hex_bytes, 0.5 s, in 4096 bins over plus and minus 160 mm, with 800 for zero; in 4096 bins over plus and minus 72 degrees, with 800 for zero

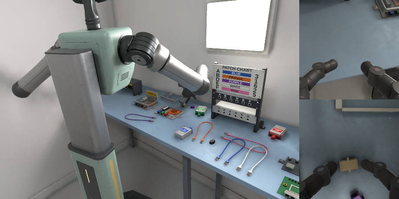R 196 634 1317, -21 92 32, 72 -8 69, 34, tips 0 -27 145, 23 102 129, 0 25 146, -23 101 130. L -484 493 1415, 61 71 35, 49 0 -87, 34, tips 0 27 145, 23 -96 135, 0 -25 147, -23 -100 131. Base. Camera 660, -4 40 91, 100 9 0

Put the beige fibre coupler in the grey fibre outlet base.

7E57F68398057F77F9D0180084E7FD8008008008007BF801800800800800800800800800800BA7800800800800800800800800800800800800800800800
